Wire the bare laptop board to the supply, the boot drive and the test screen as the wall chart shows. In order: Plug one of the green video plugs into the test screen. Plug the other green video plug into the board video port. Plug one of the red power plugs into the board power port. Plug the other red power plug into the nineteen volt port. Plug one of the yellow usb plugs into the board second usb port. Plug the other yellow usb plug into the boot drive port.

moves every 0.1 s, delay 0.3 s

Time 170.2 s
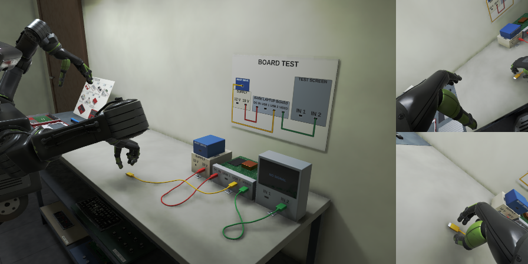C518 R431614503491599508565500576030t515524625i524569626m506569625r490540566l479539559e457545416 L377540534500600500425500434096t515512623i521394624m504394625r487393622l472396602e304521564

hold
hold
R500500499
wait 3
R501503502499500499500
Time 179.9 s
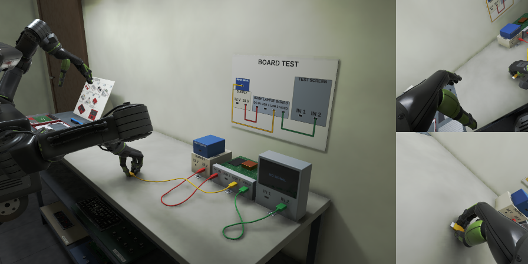C518 R434626507498600505564497576010t516533624i524559626m505558625r490540563l480539555e458550426 L377540534500600500425500434096t515512623i521394624m504394625r487393622l472396602e304521564

R510476492500517500500
R516477490501523500500
R521479487501527501500e495486497
R524482484501529501500
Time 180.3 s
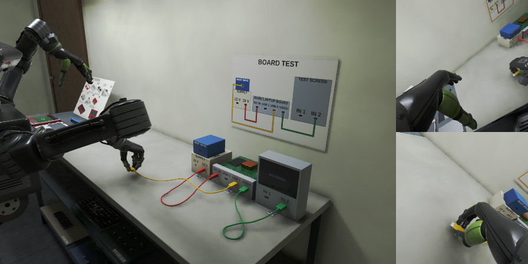C518 R437617505498600506574498568010t517533624i524559626m505558624r490540563l480539555e457546423 L377540534500600500425500434096t515512623i521394624m504394625r487393622l472396602e304521564

R525484483501530500500
R526487483501529500500
R528488483501529500500
R528490483500529500500
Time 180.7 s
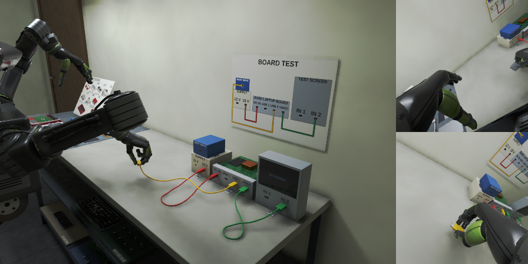C518 R446610499499600508593498537010t517533624i524559626m505557624r490540563l480539555e456542421 L377540534500600500425500434096t515512623i521394624m504394625r487393622l472396602e304521564

R527490482500530499500
R527490483501530499500e498495502
R528490484501529499500
R528490485501529499500
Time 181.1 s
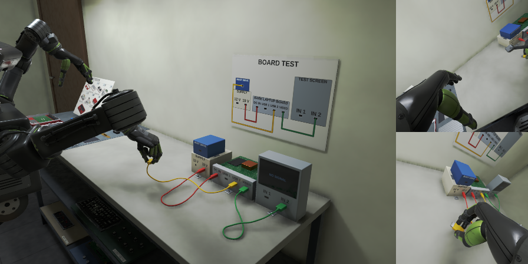C518 R458606492502600509600499493010t517533624i524559626m505557624r490540563l480539555e455540419 L377540534500600500425500434096t515512623i521394624m504394625r487393622l472396602e304521564

R527492486501528499500
R525493490501524499500
R521494495500520499500
R515496501500516499500
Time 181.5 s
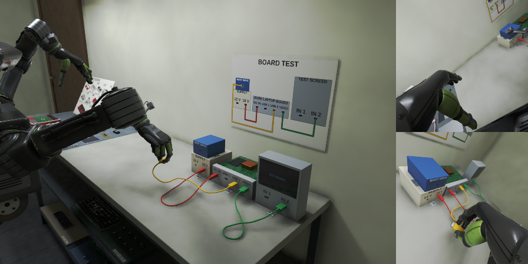C518 R470602485507599508587498450010t517533624i524559626m505557624r490540563l480539555e455539420 L377540534500600500425500434096t515512623i521394624m504394625r487393622l472396602e304521564

R510498504500511499500
R504498503500506499500
hold
hold
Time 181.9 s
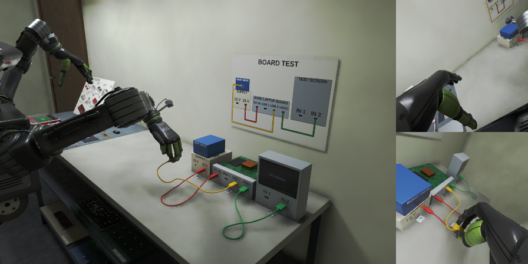C518 R479600484509599507569498428010t517533624i524559626m505557624r490540563l480539555e455540424 L377540534500600500425500434096t515512623i521394624m504394625r487393622l472396602e304521564

hold
R506499505500499500500
R514499511499497501500
R520498516499496502500
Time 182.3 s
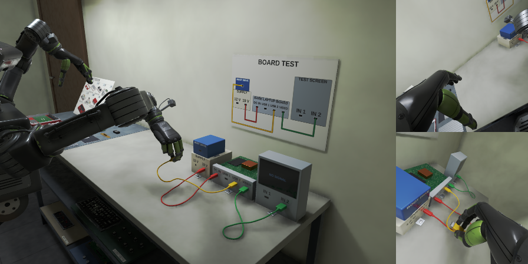C518 R480600484510599506567498426010t517533624i524559626m505557624r490540563l480539555e455540426 L377540534500600500425500434096t515512623i521394624m504394625r487393622l472396602e304521564

R523498519499496502500
R524498519499496501500
R521498518499496501500
R516498514
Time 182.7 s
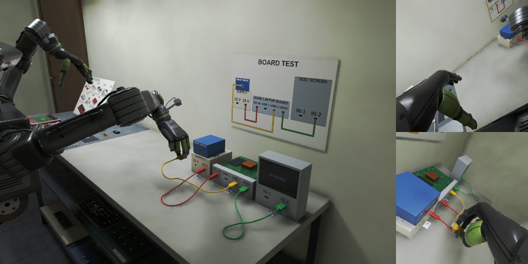C518 R487600490508600505570498429010t517533624i524559626m505557624r490540563l480539555e455541430 L377540534500600500425500434096t515512623i521394624m504394625r487393622l472396602e304521564

R511498510
R506498505
hold
hold
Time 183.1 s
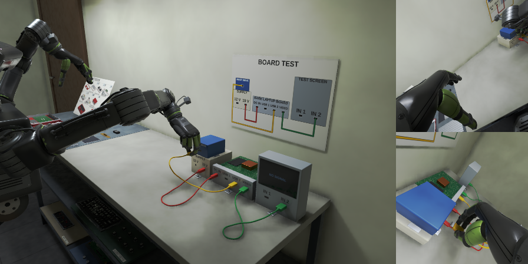C518 R495600497506600504573499432010t518533624i524559626m505557624r490540563l480539555e454543439 L377540534500600500425500434096t515512623i521394624m504394625r487393622l472396602e304521564

R499499499
hold
R502499502500501500500
R504499504500502500500
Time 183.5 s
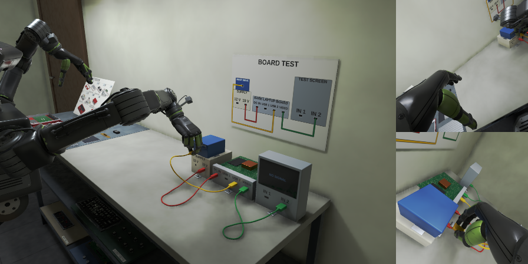C518 R496599498506600504573498432010t518533624i524559626m505557624r490540563l480539555e453543440 L377540534500600500425500434096t515512623i521394624m504394625r487393622l472396602e304521564

R503500504
R502500503
R502499501
R502498501
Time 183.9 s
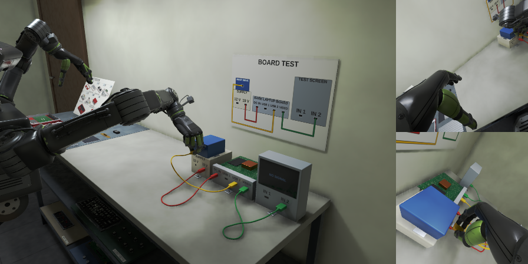C518 R498599499506600504572499430010t518533624i524559626m505557624r490540563l480539555e453544442 L377540534500600500425500434096t515512623i521394624m504394625r487393622l472396602e304521564

R501499501
R501499502
R501499502
R501499502500500500500
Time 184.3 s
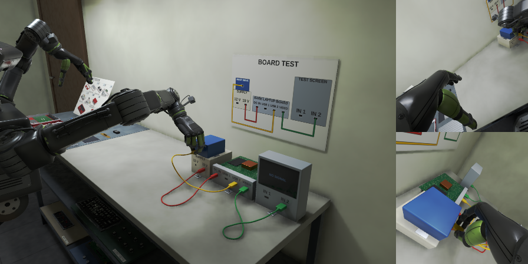C518 R499600500506600504572498430010t517533624i524559626m505557624r490540563l480539555e453544444 L377540534500600500425500434096t515512623i521394624m504394625r487393622l472396602e304521564

hold
hold
hold
Rt500519495i498491497m501495498r500500502l499501503
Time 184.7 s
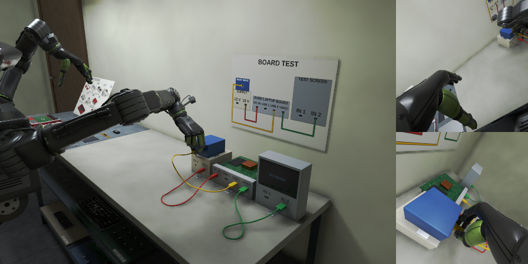C518 R499600500506600504572498430010t517533624i524559626m505557624r490540563l480539555e453545445 L377540534500600500425500434096t515512623i521394624m504394625r487393622l472396602e304521564

Rt502535485i497483493m501487494r500501500l499501501
Rt505547474i496476489m500481489r500501497l500501499
Rt506547473m499479488r500500497
Ri496475488m498478487r500500497l501501498
Rr500500497l500501498
Rt507546473l501498500
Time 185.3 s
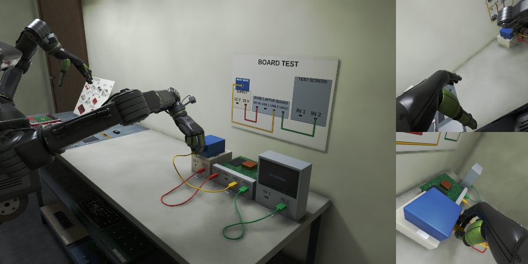C518 R499600500506600504571498430010t516533625i523559626m507559625r490541563l478539556e453545445 L377540534500600500425500434096t515512623i521394624m504394625r487393622l472396602e304521564

hold
hold
hold
Rl501500500
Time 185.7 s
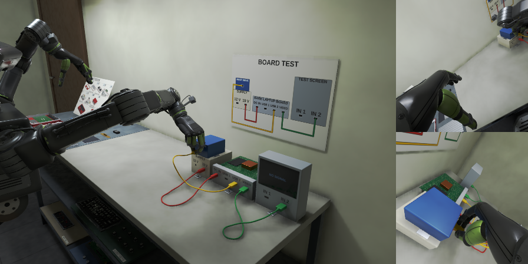C518 R499600500506600504572498430010t515534625i522559626m506558625r490541559l479540554e453545445 L377540534500600500425500434096t515512623i521394624m504394625r487393622l472396602e304521564

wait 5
R500499503500502499500
R500500506500503499500
R501500506
R501500506
R502500507
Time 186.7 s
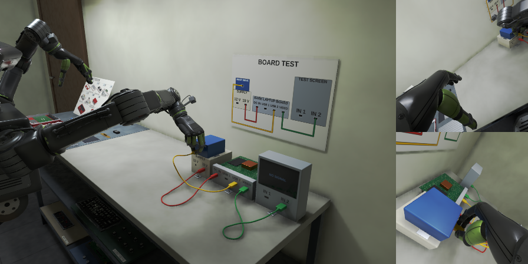C518 R499600501506600503571498429010t515534625i522559626m506558625r490541559l480538554e452545446 L377540534500600500425500434096t515512623i521394624m504394625r487393622l472396602e304521564

R502501508
R503501509
R504501511
R503501511
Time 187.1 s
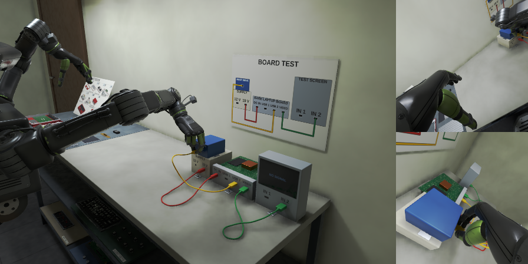C518 R499600501506600503569498428010t515534625i522559626m506559625r490541559l480538554e452546448 L377539534500600500425500434096t515512623i521394624m504394625r487393622l472396602e304521564

R502501511
R502501511
R502501510
R501500506
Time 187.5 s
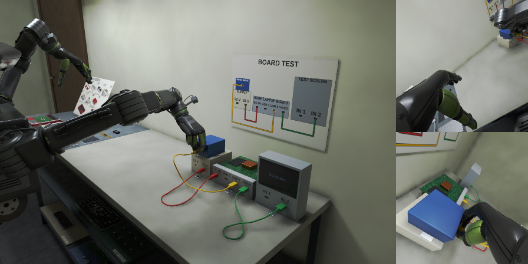C518 R500600502506600502569497427010t514534624i522560626m506559625r490541559l480538554e451546450 L377539534500600500425500434096t515512623i521394624m504394625r487393622l472396602e304521564

R500500502
R499499498
R498499496
R498499496
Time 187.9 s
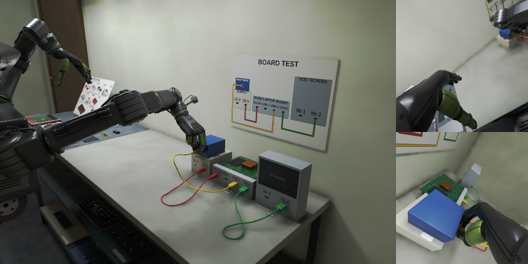C518 R500600502506600502569497428010t514534624i522559626m506559625r490541559l480538554e451546450 L377539533500600500425500434096t515512623i521394624m504394625r487393622l472396602e304521564

hold
hold
R499499499t504536482i497481492m499483491l499500500
R500499500t501513496i499493498m500494498l499500500
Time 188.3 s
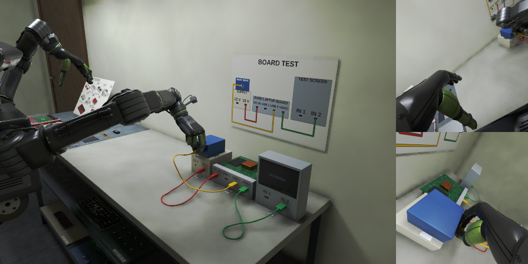C518 R500600502507600503570498428010t516534625i523559626m506559625r490541559l480538554e452545447 L377540535500600500425500433096t515512623i521394624m504394625r487393622l472396602e304521564

Rt500499500i500501500m499501500l501500500
R499498499t500497500i501503500m498503500l501500500
R497491497t500496500i500505500m499505500
R493481494t499487499i500514499m500515500r500500502l500500503
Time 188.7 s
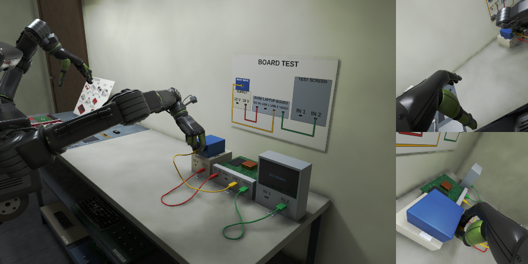C518 R500600502507600503570498428011t516533625i521559626m509559625r490541559l479538554e452545447 L377540534500600500425500434096t515512623i521394624m504394625r487393622l472396602e304521564

R486473487t499489499i501511499m500511500r500498503e497481486
R480471481t499493500i501507500r500499506
R472476474t500499500r500500504
R466484469t500501500r500501503l500500501e498481466
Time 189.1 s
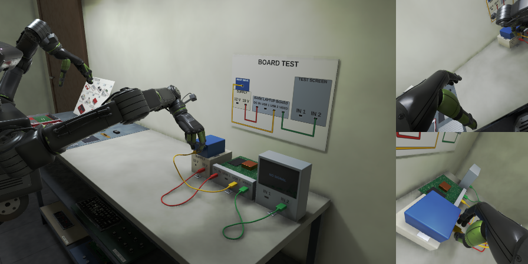C518 R499596500507600503570498428024t516527625i522566626m507566625r490541559l479538555e452543445 L377540535500600500425500434096t515512623i521394624m504394625r487393622l472396602e304521564

R463491466l500500501e496481464
R463496465t500501500r500500502e496487466
R465498468l500501501e496490470
R469498472e492487475
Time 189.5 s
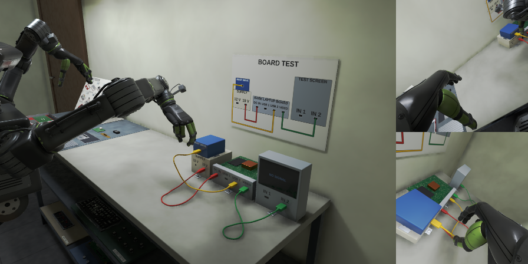C518 R487586490507600504570498428037t515520624i523573626m507573625r490540564l479538557e451534432 L377540534500600500425500434096t515512623i521394624m504394625r487393622l472396602e304521564

R476498478l500501501e493489482
R483499485499501501500
R491499492
R497499497
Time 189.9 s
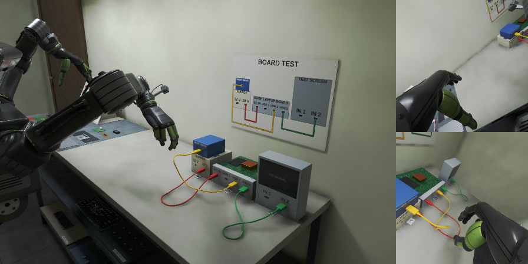C518 R473585477507600504570498429036t515521624i523573626m507573625r490540566l478539558e449528418 L377540534500600500425500434096t515512623i521394624m504394625r487393622l472396602e304521564

hold
hold
hold
hold
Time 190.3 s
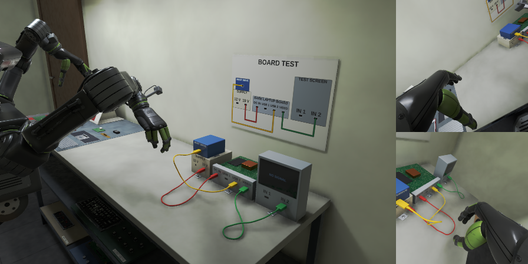C518 R468585473506600503569498428036t515521624i523573626m507573625r490540566l478539559e448527415 L377540534500600500425500434096t515512623i521394624m504394625r487393622l472396602e304521564

hold
hold
hold
hold
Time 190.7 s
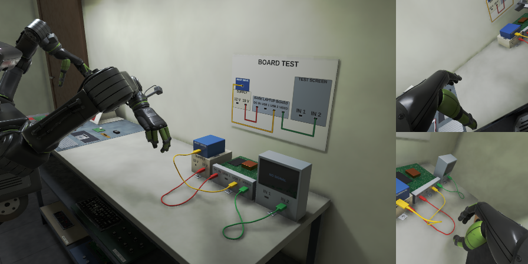C518 R468585473506600503569498428036t515521624i523573626m507573625r490540566l478539559e448527415 L377540534500600500425500434096t515512623i521394624m504394625r487393622l472396602e304521564

hold
hold
hold
hold
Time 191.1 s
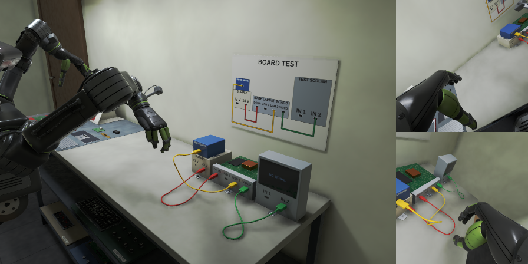C518 R468585473506600503569498428036t515521624i523573626m507573625r490540566l478539559e448527415 L377540534500600500425500434096t515512623i521394624m504394625r487393622l472396602e304521564

done
